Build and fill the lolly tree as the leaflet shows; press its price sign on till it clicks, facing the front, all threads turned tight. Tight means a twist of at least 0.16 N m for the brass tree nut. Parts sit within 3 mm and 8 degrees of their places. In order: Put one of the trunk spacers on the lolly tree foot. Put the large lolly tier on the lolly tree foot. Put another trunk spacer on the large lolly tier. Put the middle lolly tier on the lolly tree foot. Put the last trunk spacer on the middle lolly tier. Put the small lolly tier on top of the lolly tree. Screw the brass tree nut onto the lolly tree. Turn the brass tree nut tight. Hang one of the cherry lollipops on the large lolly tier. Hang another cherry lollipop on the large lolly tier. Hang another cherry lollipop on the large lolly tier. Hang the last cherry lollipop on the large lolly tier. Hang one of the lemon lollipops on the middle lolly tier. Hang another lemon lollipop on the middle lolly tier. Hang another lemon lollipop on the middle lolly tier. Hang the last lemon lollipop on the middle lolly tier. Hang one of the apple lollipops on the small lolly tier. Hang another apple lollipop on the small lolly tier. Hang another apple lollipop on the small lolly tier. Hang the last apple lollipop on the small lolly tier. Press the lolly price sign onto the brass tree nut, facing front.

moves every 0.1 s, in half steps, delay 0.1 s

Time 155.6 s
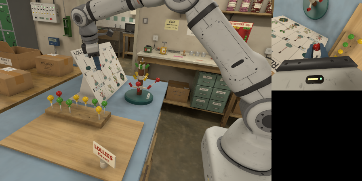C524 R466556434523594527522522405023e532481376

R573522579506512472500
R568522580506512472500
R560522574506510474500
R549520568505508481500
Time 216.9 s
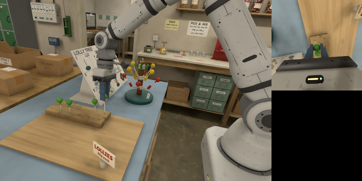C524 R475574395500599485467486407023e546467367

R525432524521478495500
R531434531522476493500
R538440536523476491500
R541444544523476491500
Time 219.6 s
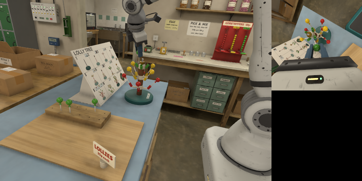C524 R509536433517587546534539414023e572454358

R517516511
R513518511
R506518511
R503520514
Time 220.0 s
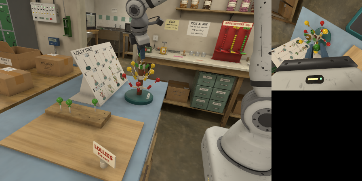C524 R512540435517587546534539414023e572454359

R503522514
R501520513
R501514509
hold
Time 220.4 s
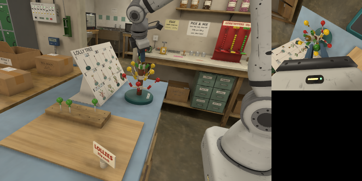C524 R512544438518587546534539414023e570455361

R501502503
hold
hold
R500500500500500500514
hold
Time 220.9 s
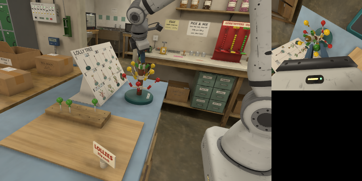C524 R513544438517587546534539414023e570455361

hold
hold
hold
hold
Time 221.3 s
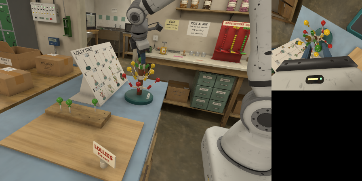C524 R513544438517587546534539414037e570455361

R498490495
R494480487
R485466471
R473462453
R452476435499504504500
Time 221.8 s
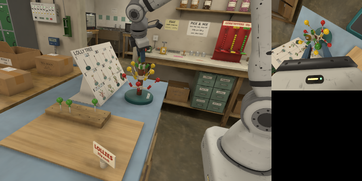C524 R511540434517587546534539414037e572454358

R436500422497508507500
R426530420495510513500
R422548425494514517500
R421562431493514519500
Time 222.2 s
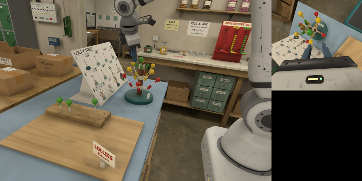C524 R498541419514589544527539412037e566456356

R419570437493516519500
R422578440493516519500
R423580445493516519500
R427578449494514517500
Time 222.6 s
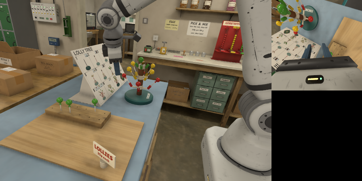C524 R482555407508592539512538408037e554461356

R431574452494512517500
R440566460494510515500
R450556468494508510500
R462546477
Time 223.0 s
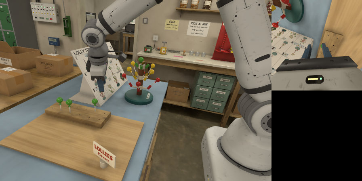C524 R470568399502593536502536407037e545465356

R470538482499502504500
R481526488
R490514494
R496506499
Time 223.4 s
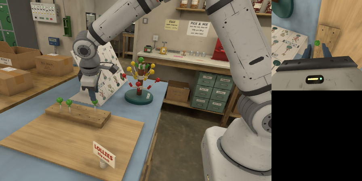C524 R463576395501594534499534406037e538470356

hold
hold
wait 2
R500510504
R500522511
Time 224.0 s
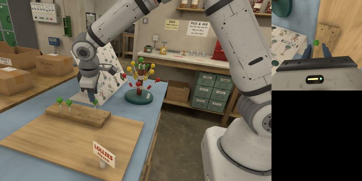C524 R463577395500594534499534406037e537470356

R501536515
R500540517
R501536515
R502526511
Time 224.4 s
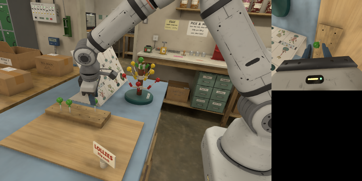C524 R463584398501594534499534406037e534473359

R500512504
R502504501
hold
R500500500500500500463
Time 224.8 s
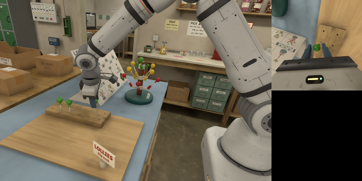C524 R463586399500594534499534406037e533474359

hold
hold
hold
hold
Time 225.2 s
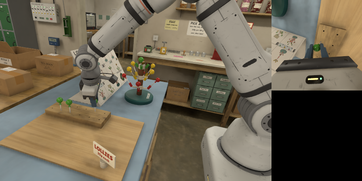C524 R463586399500594534499534406023e533474359

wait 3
R500490500
R499478502
R500458504
R500442506499500497500
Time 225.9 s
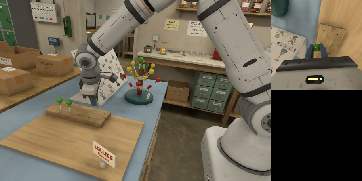C524 R463584399501594534499534406023e535473359

R501428513498494495500
R504420523497488490500
R507418537495482485500
R512420552494478483500
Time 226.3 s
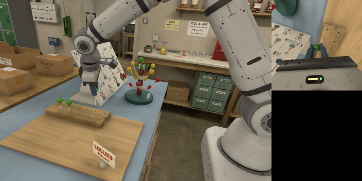C524 R464569402503595532505532406023e540469360

R519428563493476480500
R525434569491476479500
R532442574491476479500
R534448579490476481500
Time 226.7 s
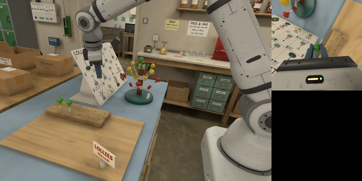C524 R468555415511596527525524406023e542469365

R540454581490474481500
R542458580490474481500
R546462582491474479500
R548464582491476479500
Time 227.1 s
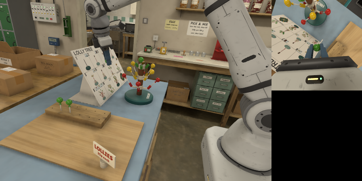C524 R474547429517596523541515410023e543470371

R548464581490476481500
R547466578489476483500
R546468571489478483500
R540472564490480486500
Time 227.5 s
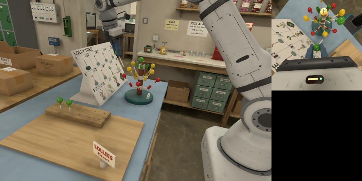C524 R485539446527594519559500419023e543474381

R534478551492484488500
R527482540495488492500
R520490527498494495500
R513494516499496497500
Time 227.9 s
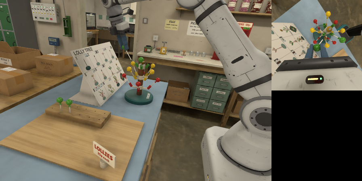C524 R491535456532593517567491426023e543477386

hold
hold
R500500500
hold
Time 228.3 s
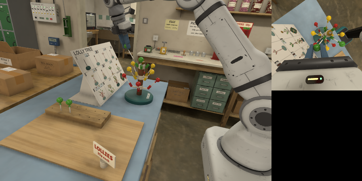C524 R493534458532593517567490427023e544477387

hold
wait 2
R503506499501500498500
R506514496501500496500
R511522494500500494500
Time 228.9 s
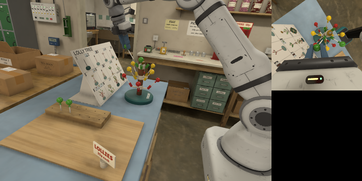C524 R493536457533593517567490427023e544477387

R513524494500498494500
R515524495
R514520497
R516520498
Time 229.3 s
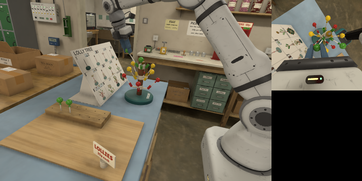C524 R496540456536592518567488427023e545476386

R518522498
R516520498
R511512498
R507506498
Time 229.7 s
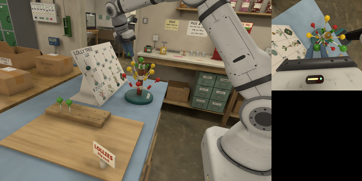C524 R499544456536592518567488427023e546475385

hold
hold
R500500500
hold
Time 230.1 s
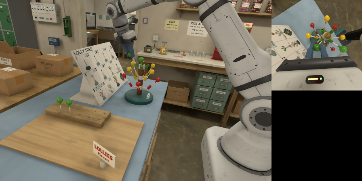C524 R499544456535592518567488427023e547474385

hold
R500500500500500500514
hold
hold
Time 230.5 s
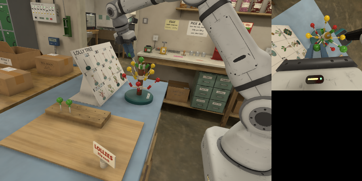C524 R499545456536592518567488427030e546474385

hold
hold
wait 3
R496490499
R491480495
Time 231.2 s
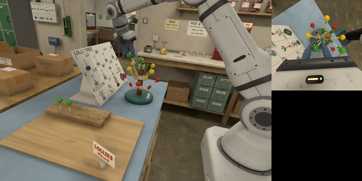C524 R499544456536592518567488427037e546474385

R479466483
R466456472
R448462452501502503500
R432480436500506506500
